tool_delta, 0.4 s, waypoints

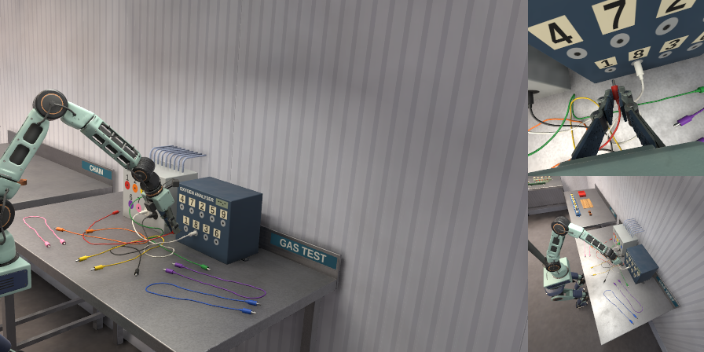R -286 655 1699, 33 87 38, 76 0 -65, 12. Base. Camera 741, 2 24 97, 100 -8 0

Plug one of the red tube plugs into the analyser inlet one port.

R508500503501501499488 B500500500
